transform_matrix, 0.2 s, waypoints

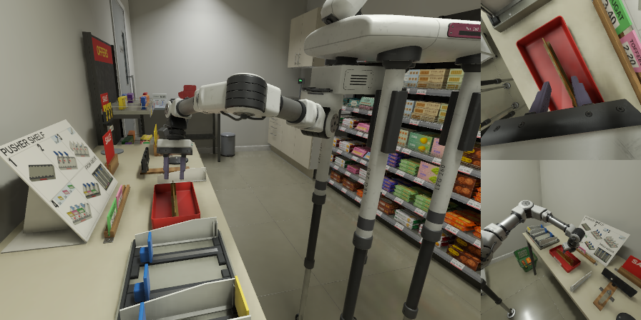R 722 -27 83, 6 39 -92, 99 -17 -1, 40. Base. Camera 655 819 404, -17 -94 -30, -98 17 3
matrix: 0.156 0.986 0.057 0.722 0.908 -0.166 0.386 -0.027 0.390 -0.008 -0.921 0.083; gripper: 0.040
base: 0.000 0.000 0.000

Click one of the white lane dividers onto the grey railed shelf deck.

matrix: 0.385 0.910 0.155 0.724 0.836 -0.415 0.358 -0.068 0.390 -0.008 -0.921 0.089
